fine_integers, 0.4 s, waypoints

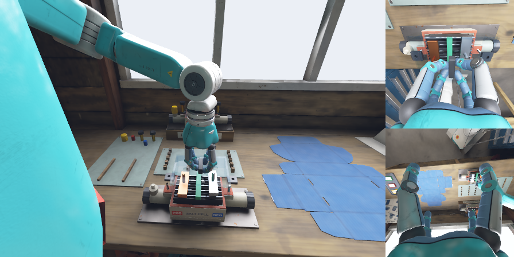R 418 30 580, 0 0 -100, 0 100 0, 126, tips 0 -73 123, 72 0 123, 0 72 123, -72 0 123. L 337 314 153, 0 1 -100, 100 7 0, 14, tips 0 19 122, 8 0 122, 0 -8 122, -19 0 122. Base. Head 53 28. Camera 132 73 429, 54 70 -47, 79 -61 0
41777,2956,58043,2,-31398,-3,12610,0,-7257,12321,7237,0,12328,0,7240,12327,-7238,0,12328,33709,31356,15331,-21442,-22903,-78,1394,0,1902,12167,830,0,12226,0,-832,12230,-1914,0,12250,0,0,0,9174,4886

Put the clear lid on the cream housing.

41776,2930,58044,-3,-31387,-8,12610,0,-7253,12323,7235,0,12329,0,7235,12329,-7235,0,12329,33344,31638,15083,-21188,-23028,82,0,0,66,11119,-1669,100,10426,100,2068,9830,1085,100,10252,-33,4,4,9168,4882
